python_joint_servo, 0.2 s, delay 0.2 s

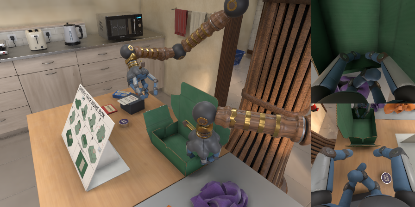R joints 72 46 -74 95 89 -94 61, 626 -301 967, -1 69 -72, 72 -49 -49, 9, tips 0 -54 179, 55 0 179, 0 -26 113, 1 0 169. L joints 43 56 -94 95 69 -92 99, 596 127 841, -21 -9 -97, -68 -70 22, 0, tips 0 23 183, 23 -2 183, -4 28 110, 3 -13 165. Torso joints 422. Base. Camera 1096 554 1487, -46 -74 -50, -85 53 -1
right.servo_j([1.255, 0.805, -1.300, 1.654, 1.553, -1.637, 1.072])
right.gripper.move(0.009)
right.move_thumb(0.000, -0.054, 0.179)
right.move_index(0.055, 0.000, 0.179)
right.move_middle(0.000, -0.026, 0.113)
right.move_ring(0.001, 0.000, 0.169)
left.servo_j([0.754, 0.981, -1.648, 1.654, 1.204, -1.603, 1.721])
left.gripper.move(0.000)
left.move_thumb(0.000, 0.023, 0.183)
left.move_index(0.023, -0.002, 0.183)
left.move_middle(-0.004, 0.028, 0.110)
left.move_ring(0.003, -0.013, 0.165)
torso.move(0.422)
base.move(0.000, 0.000, 0.000)

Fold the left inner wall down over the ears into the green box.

right.servo_j([1.254, 0.711, -1.340, 1.558, 1.546, -1.574, 0.954])
right.move_index(0.055, 0.000, 0.178)
right.move_middle(0.000, -0.026, 0.112)
right.move_ring(0.005, 0.000, 0.166)
left.servo_j([0.744, 0.977, -1.656, 1.640, 1.201, -1.600, 1.709])
left.move_thumb(0.000, 0.008, 0.175)
left.move_index(0.010, -0.007, 0.176)
left.move_middle(-0.003, 0.024, 0.122)
left.move_ring(0.015, 0.002, 0.157)
